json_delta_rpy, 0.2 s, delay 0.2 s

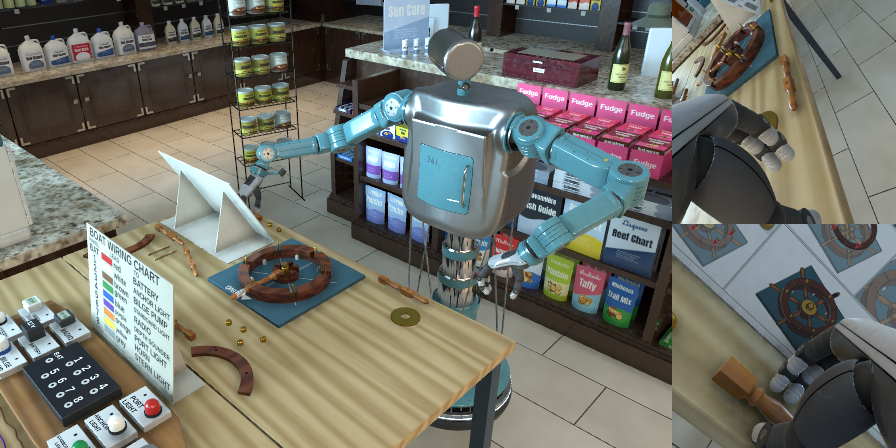R 430 -623 17, 0 0 -100, 100 -2 0, 30, tips 15 24 124, 21 69 125, 4 70 125. L 400 380 117, 1 0 -100, -27 96 -1, 49, tips 16 -15 124, 22 -78 125, 4 -79 125. Base. Camera 1579 995 991, -62 -63 -47, -70 71 -3

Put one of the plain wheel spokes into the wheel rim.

{"right": {"grip": 0.21, "thumb": {"thumb_x": 0.1, "thumb_y": 2.6, "thumb_z": 0.0}, "index": {"index_x": 0.0, "index_y": -2.5, "index_z": 0.0}, "middle": {"middle_x": 0.0, "middle_y": -2.0, "middle_z": 0.0}}}
